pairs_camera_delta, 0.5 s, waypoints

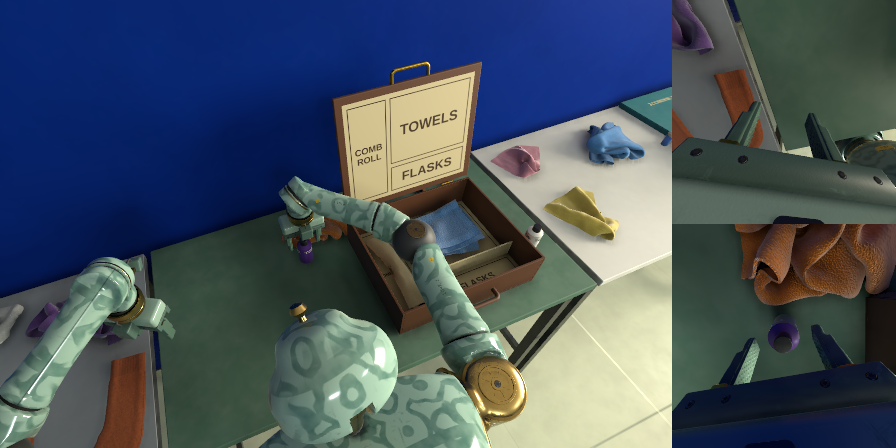R -91 48 1082, -1 56 83, 93 -31 21, 70. L -380 223 800, 1 59 81, 99 9 -8, 59. Base. Camera 924, -5 -66 -75

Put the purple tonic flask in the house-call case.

R: position x=+0 y=+19 z=+26 rotation rx=+0.2 ry=-0.1 rz=+0.0 | L: position x=+0 y=+0 z=+0 | base forward=+0 left=+0 turn_left=+0.0
